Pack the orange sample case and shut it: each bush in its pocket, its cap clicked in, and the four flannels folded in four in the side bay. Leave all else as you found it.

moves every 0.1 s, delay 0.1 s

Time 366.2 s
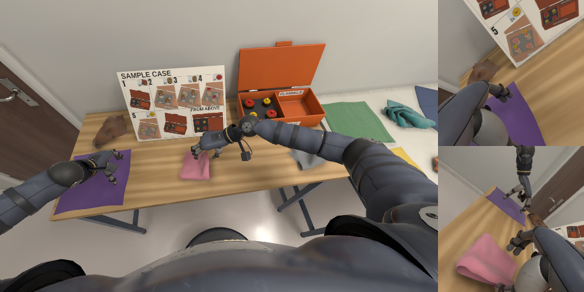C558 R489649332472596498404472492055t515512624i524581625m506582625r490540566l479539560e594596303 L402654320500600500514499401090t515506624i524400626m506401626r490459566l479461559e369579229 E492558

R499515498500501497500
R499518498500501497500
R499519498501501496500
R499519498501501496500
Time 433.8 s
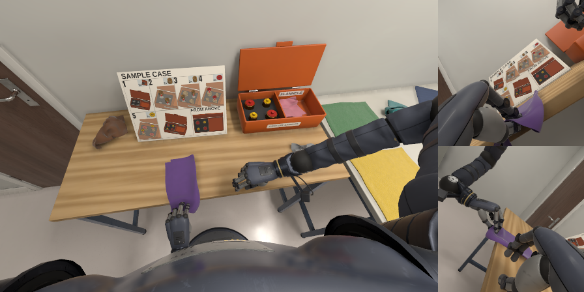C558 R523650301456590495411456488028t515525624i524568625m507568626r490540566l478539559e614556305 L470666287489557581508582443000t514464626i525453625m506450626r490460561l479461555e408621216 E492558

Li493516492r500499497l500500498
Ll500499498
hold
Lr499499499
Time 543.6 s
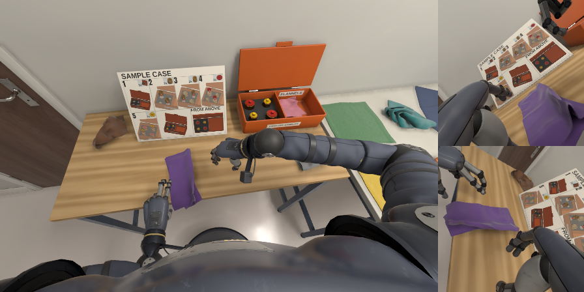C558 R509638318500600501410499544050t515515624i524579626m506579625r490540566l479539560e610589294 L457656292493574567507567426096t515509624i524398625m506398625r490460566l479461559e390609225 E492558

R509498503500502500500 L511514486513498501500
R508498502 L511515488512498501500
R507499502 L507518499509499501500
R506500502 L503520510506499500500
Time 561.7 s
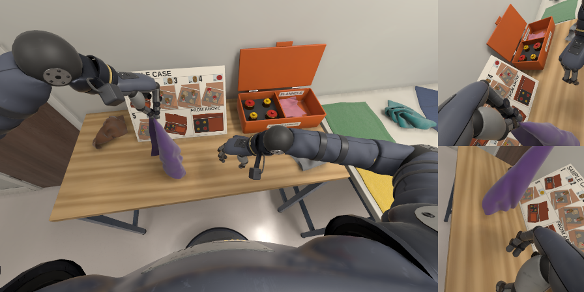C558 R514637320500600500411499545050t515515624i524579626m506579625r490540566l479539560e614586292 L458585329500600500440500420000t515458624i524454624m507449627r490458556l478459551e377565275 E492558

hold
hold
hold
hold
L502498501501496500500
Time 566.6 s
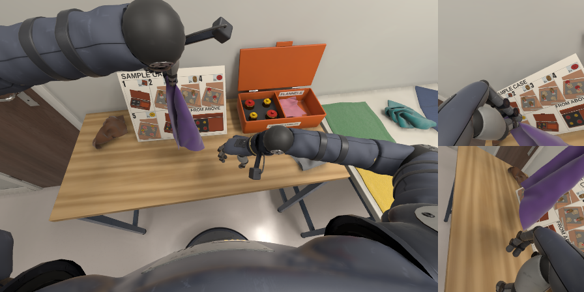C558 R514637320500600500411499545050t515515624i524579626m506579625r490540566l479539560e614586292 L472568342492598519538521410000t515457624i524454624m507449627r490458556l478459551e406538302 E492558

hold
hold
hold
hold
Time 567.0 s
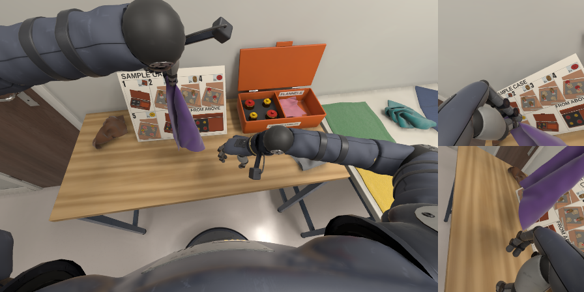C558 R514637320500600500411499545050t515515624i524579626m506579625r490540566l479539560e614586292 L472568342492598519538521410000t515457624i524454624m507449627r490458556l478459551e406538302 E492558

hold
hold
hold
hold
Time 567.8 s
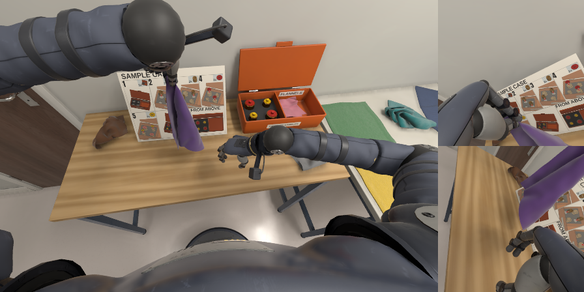C558 R514637320500600500411499545050t515515624i524579626m506579625r490540566l479539560e614586292 L472568342492598519538521410000t515457624i524454624m507449627r490458556l478459551e406538302 E492558

hold
hold
hold
hold
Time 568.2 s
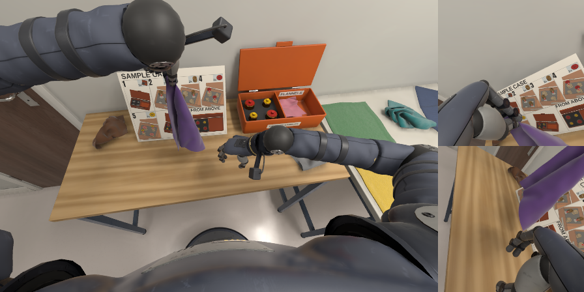C558 R514637320500600500411499545050t515515624i524579626m506579625r490540566l479539560e614586292 L472568342492598519538521410000t515457624i524454624m507449627r490458556l478459551e406538302 E492558

hold
hold
hold
hold
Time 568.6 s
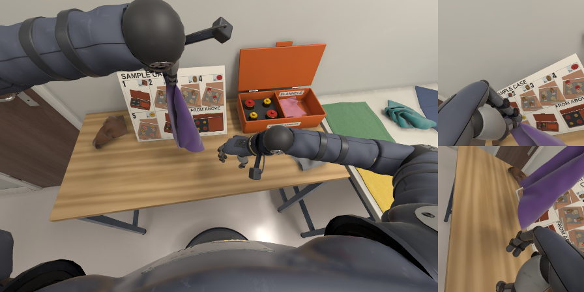C558 R514637320500600500411499545050t515515624i524579626m506579625r490540566l479539560e614586292 L472568342492598519538521410000t515457624i524454624m507449627r490458556l478459551e406538302 E492558

hold
hold
hold
hold
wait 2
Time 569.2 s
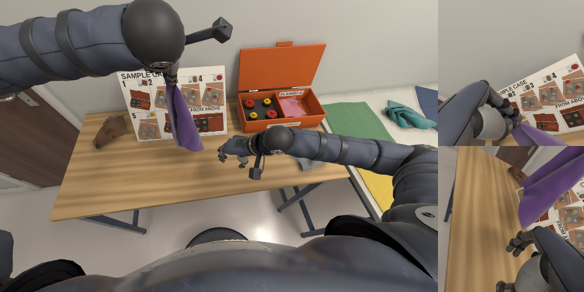C558 R514637320500600500411499545050t515515624i524579626m506579625r490540566l479539560e614586292 L472568342492598519538521410000t515457624i524454624m507449627r490458556l478459551e406538302 E492558

hold
hold
hold
hold
R496498497503499499500t500505500i500495500m500495500
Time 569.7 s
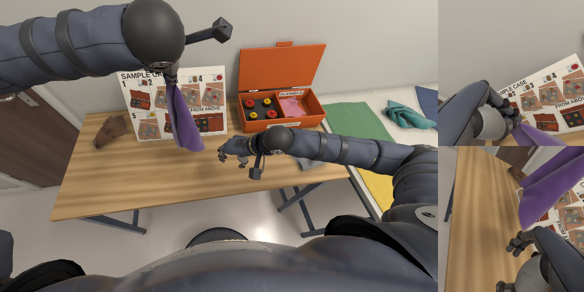C558 R514637320500600500411499545050t515515624i524579626m506579625r490540566l479539560e614586292 L472568342492598519538521410000t515457624i524454624m507449627r490458556l478459551e406538302 E492558

R493496494506498499500
R489493490510496499500t500505500i500495500m500495500
R486491488513495500500t500504500i500495500m500495500
R484490487515494500500t500504500i500495500m500495500
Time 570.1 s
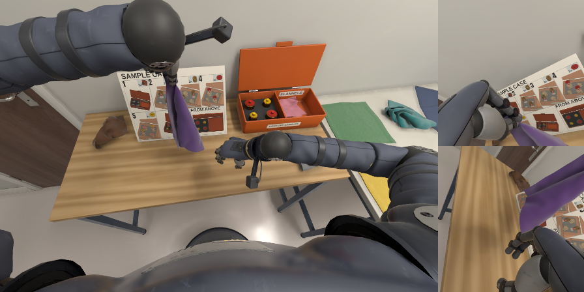C558 R510634317500599514409494541039t515520624i523573626m506573625r490540566l479539560e612590292 L472568342492598519538521410000t515457624i524454624m507449627r490458556l478459551e406538302 E492558

R483490486515494499500e487513503
R482490486516494499500t500503500e485514503
R482490487516494499500t501515497i499492498m500493498r500500498l500501498
R483490487516494499500t500503499i500497499m500498499r499500500l500500499
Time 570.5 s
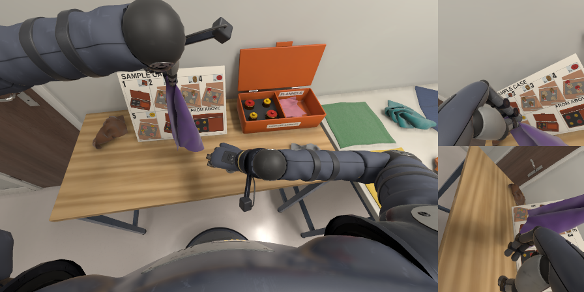C558 R502630312499593536405487530028t515526624i523568625m506568625r490540566l479539559e606596293 L472569342492598519538521410000t515457624i524454624m507449627r490458556l478459551e406538302 E492558

R483490489516494499500t500499500i500501500m500501500l500500501
R482491491516493500500r500500501l500500501
R481492493516493500500
R481493495516494499500
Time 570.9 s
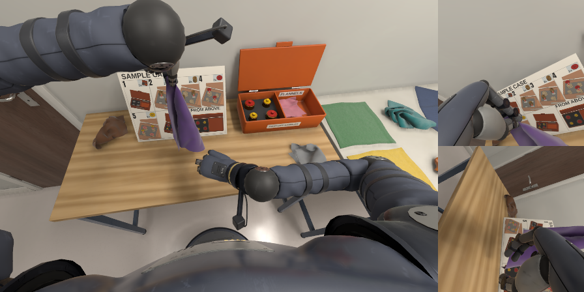C558 R494626309495582557403482517029t515525624i523569625m506569625r490540566l478539560e598602293 L472569342492598519538521410000t515457624i524454624m507449627r490458556l478459551e406538302 E492558

R481493498516494499500
R481493501516494499500
R480493502516494499500
R480494504516493500500e485503507
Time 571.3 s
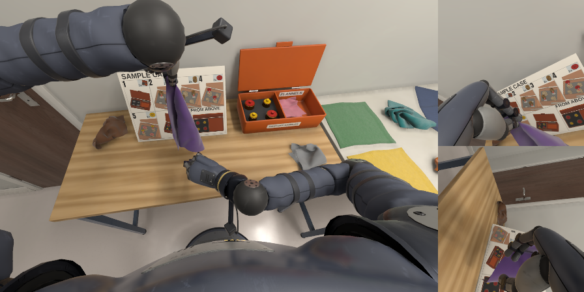C558 R486622309491567574402481505029t515525624i523569625m506569625r490540566l478539559e591607294 L472569342492598519538521410000t515457624i524454624m507449627r490458556l478459551e406538302 E492558

R480495506517493500500e487501508
R480495507517494499500 L500500500
R480494507516494499500
R481495507515494500500
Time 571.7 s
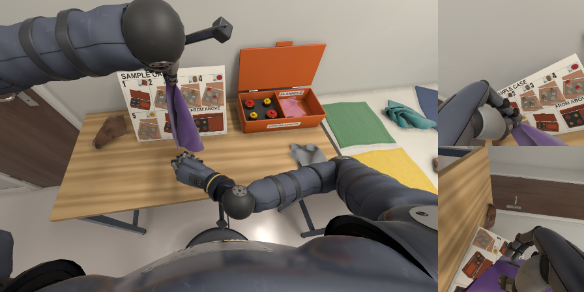C558 R477619313484547587402483491029t515525624i523569625m506569625r490540566l478539559e585607297 L472568342492598519538521410000t515457624i524454624m507449627r490458556l478459551e406538302 E492558

R482496506513494500500
R486497505511495499500
R490497504508496500500
R495498502504498500500
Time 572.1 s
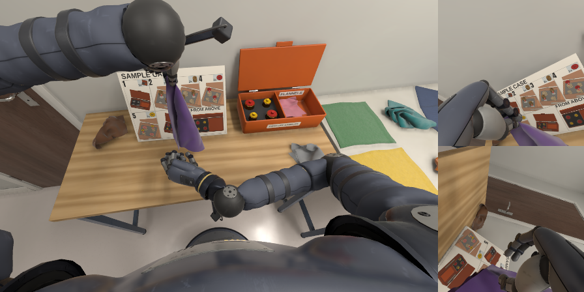C558 R471617315477532592403486481029t515525624i523569625m506569625r490540566l478539559e581607299 L472568342492598519538521410000t515457624i524454624m507449627r490458556l478459551e406538302 E492558

hold
R500500499
hold
R500500500
R499501505
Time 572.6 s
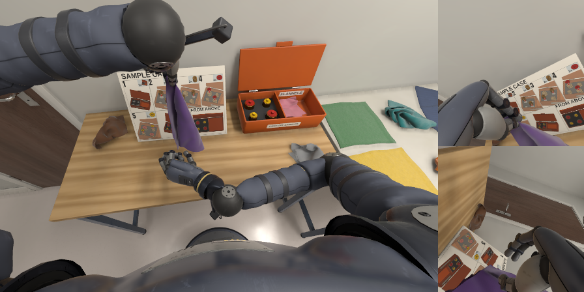C558 R470617315477531592403486481029t515525624i523569625m506569625r490540566l478539559e581607299 L472568342492598519538521410000t515457624i524454624m507449627r490458556l478459551e406538302 E492558

R498503510
R497504513
R496505514
R496504515e498494506
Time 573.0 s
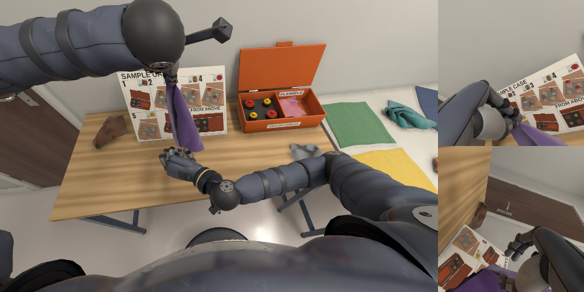C558 R469618320477531592403486481029t515525624i523569625m506569625r490540566l478539559e581606300 L472568342492598519538521410000t515457624i524454624m507449627r490458556l478459551e406538302 E492558

R496504515e498494506
R496504513e499496504
R497503511e499498503
R499502506e500498502
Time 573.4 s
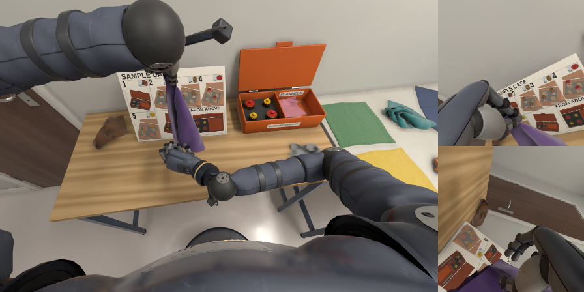C558 R467620326477531592403486481029t515525624i523569625m506569625r490540566l478539559e580605302 L472569342492598519538521410000t515457624i524454624m507449627r490458556l478459551e406538302 E492558

hold
R500500500
hold
hold
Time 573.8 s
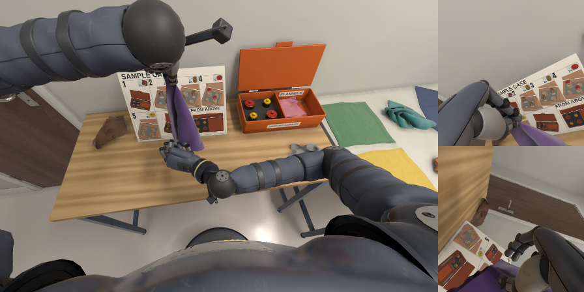C558 R467620327477531592403486481029t515525624i523569625m506569625r490540566l478539559e580604302 L472569342492598519538521410000t515457624i524454624m507449627r490458556l478459551e406538302 E492558

hold
hold
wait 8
Rt500504500i500496500m500496500
hold
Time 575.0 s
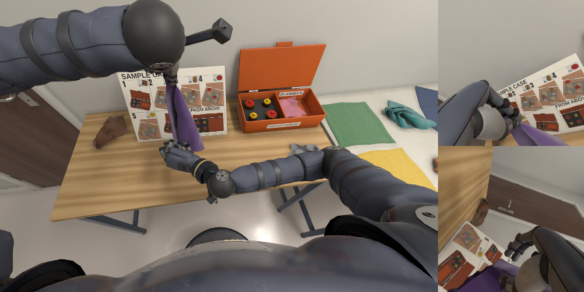C558 R467620327477531592403486481028t515525624i523569625m506569625r490540566l478539559e580604302 L472569342492598519538521410000t515457624i524454624m507449627r490458556l478459551e406538302 E492558

Rt500504500i500496500m500496500
R500500500t500503500i500496500m500496500
Rt500503500i500496500m500496500
Rt500503500i500496500m500496500
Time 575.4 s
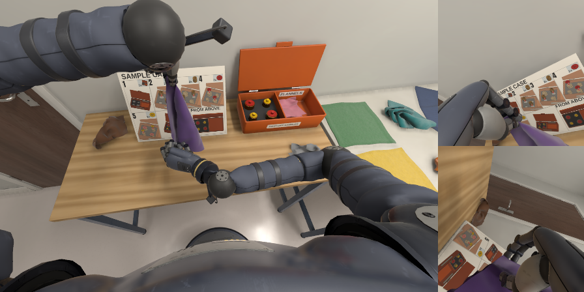C558 R467620327477531592403486481018t515530624i523563625m506563625r490540566l478539559e580604302 L472569342492598519538521410000t515457624i524454624m507449627r490458556l478459551e406538302 E492558

Rt500503500i500495500m500496500
R500500500t500503500i500495500m500496500
Rt500503500i500495500m500496500
Rt499503500i500495500m500496500
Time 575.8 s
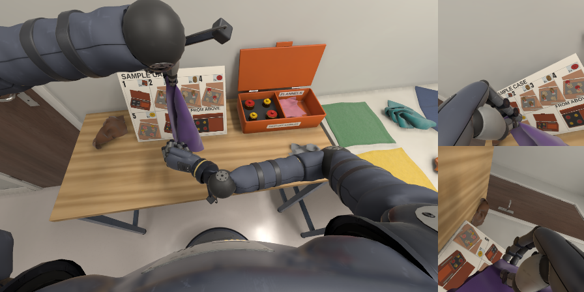C558 R467620327477531592403486481009t516533624i523557625m506558625r490540566l478539559e580604302 L472569342492598519538521410000t515457624i524454624m507449627r490458556l478459551e406538302 E492558

Rt499503500i500495500m500496500
Rt500503500i500495500m500496500
Rt500504500i500495499m500496500
Ri500495499m500496500
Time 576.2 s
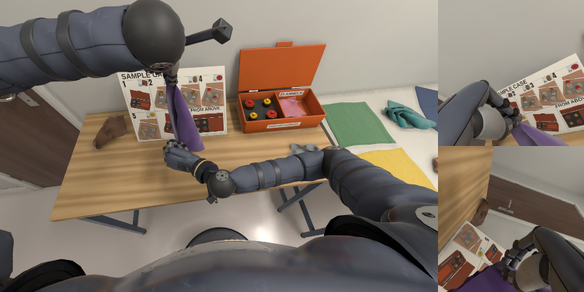C558 R467620327477531592403486481000t515537624i524552625m506553625r490540566l478539559e580604302 L472569342492598519538521410000t515457624i524454624m507449627r490458556l478459551e406538302 E492558

Rt500504500i500495499m500496500
Rt500505500m500495500
Rt500506500m500495500
Rt500508499
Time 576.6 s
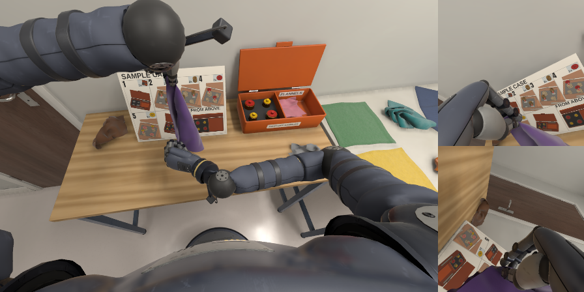C558 R467620327477531592403486481000t514537625i524549625m506550626r490540566l478539559e580604302 L472569342492598519538521410000t515457624i524454624m507449627r490458556l478459551e406538302 E492558

Rt502514496i498494498m499494497
Rt504530486i495486494m498486491r500500497l501500498
Rt507543475i492479489m497479485
Rt508543474i492479489m497479486r500500497l501500497
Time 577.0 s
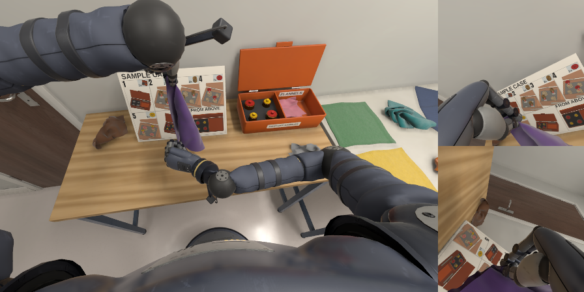C558 R467620327477531592403486481000t514541624i523548625m507548625r490540564l479539558e580604302 L472569342492598519538521410000t515457624i524454624m507449627r490458556l478459551e406538302 E492558

R500500500r500500497
R500500501r500500497l501500498
Rr500500497l500500498
R500500501r500500497l500500498
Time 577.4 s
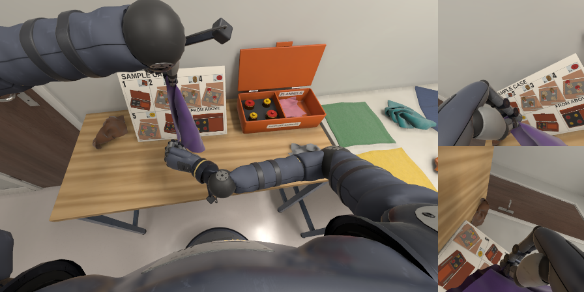C558 R467620327477531592403486481000t514542624i524546624m507549625r490540561l479539555e580604302 L472569342492598519538521410000t515457624i524454624m507449627r490458556l478459551e406538302 E492558

R499501501t507541475l500500498
Rr500501497l500501498
Rl500501498
R500500500l500501498
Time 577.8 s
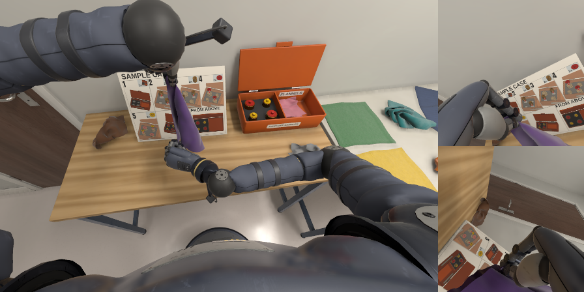C558 R467621327477531592403486481000t514542624i524546624m507549625r490541558l479540553e580604302 L472569342492598519538521410000t515457624i524454624m507449627r490458556l478459551e406538302 E492558

Rr499501499
Rl500501499
Rr499501499
Rr500502499
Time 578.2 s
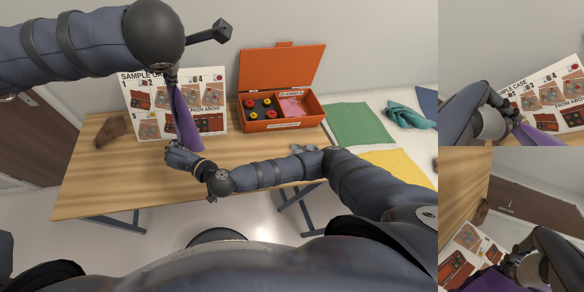C558 R467621327477531592403486481000t514542624i524546624m507549625r490542556l478541551e580604302 L472569342492598519538521410000t515457624i524454624m507449627r490458556l478459551e406538302 E492558

hold
hold
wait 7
R500498496497500499500 L499502502498499500500e498496499
R500497492493500498500 L498503504497498499500e500495499
